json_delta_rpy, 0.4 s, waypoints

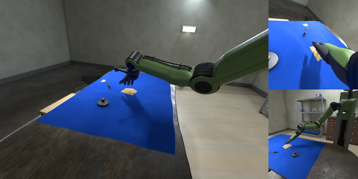R 557 -491 620, -2 8 -100, 34 -94 -8, 30, tips 56 104 75, 27 143 97, 4 154 102, -17 145 97. Camera 393 124 939, 18 -89 -42, -97 -23 7

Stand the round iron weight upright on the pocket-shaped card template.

{"arm": {"position": {"x": 13.8, "y": 17.1, "z": 33.3}, "rotation": {"roll": -4.8, "pitch": -1.3, "yaw": 11.6}, "grip": 0.32, "thumb": {"thumb_x": -0.2, "thumb_y": 0.1, "thumb_z": 0.0}, "index": {"index_x": 0.1, "index_y": 0.0, "index_z": 0.0}, "middle": {"middle_x": 0.0, "middle_y": -0.4, "middle_z": -0.8}, "ring": {"ring_x": -0.3, "ring_y": -0.1, "ring_z": -0.2}}}
